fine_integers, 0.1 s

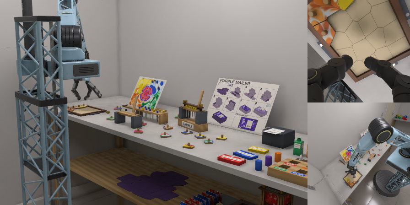R 423 563 110, -2 1 -100, 84 -54 -2, 19, tips 0 -22 176, 30 122 159, 0 20 178, -30 120 160. Camera -823 -1824 583, 61 77 -19, 79 -62 0
42333,56307,10976,-27416,-15053,149,1922,0,-2242,17583,3034,12188,15920,0,2010,17802,-3034,12025,16049

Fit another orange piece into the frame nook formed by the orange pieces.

46566,50735,12348,-27084,-15652,158,1995,0,-2241,17576,3034,12422,15701,0,2027,17798,-3034,12370,15803
